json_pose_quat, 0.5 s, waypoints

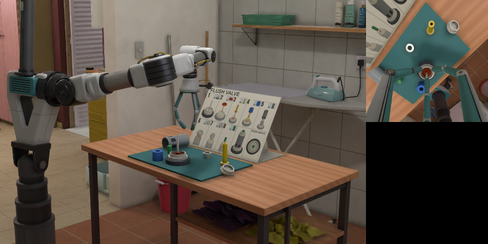R 433 -479 166, 1 0 -100, -100 5 -1, 31, tips 0 -22 199, 19 11 200, -19 11 199. Base. Camera -1396 -1639 671, 82 53 -22, 55 -84 0
{"arm": {"position": [0.433, -0.479, 0.166], "rotation": [0.002, -0.691, 0.723, -0.002], "gripper": 0.031, "thumb": [0.000, -0.022, 0.199], "index": [0.019, 0.011, 0.200], "middle": [-0.019, 0.011, 0.199]}, "base": [0.000, 0.000, 0.000]}

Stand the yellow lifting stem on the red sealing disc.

{"arm": {"position": [0.488, -0.614, 0.125], "rotation": [-0.002, -0.762, 0.647, 0.000], "thumb": [0.000, -0.021, 0.199], "middle": [-0.020, 0.011, 0.199]}}
